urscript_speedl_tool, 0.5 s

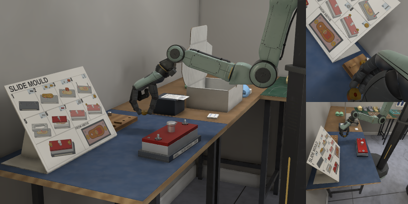R -37 462 1731, -3 100 1, -100 -3 7, 22, tips 20 33 149, 31 74 150, 8 75 150, -14 51 68. Base. Camera 545, 0 24 97, 100 0 0

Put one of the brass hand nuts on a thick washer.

speedl(in_tool([0.134, -0.181, -0.038, 0.00, 0.00, 0.00]), a=5)
rq_move(239)
set_thumb([0.000, 0.000, 0.000])
set_index([0.000, 0.000, 0.000])
set_middle([0.000, 0.000, 0.000])
set_ring([0.000, 0.000, 0.000])
set_base([0.000, 0.000, 0.000])
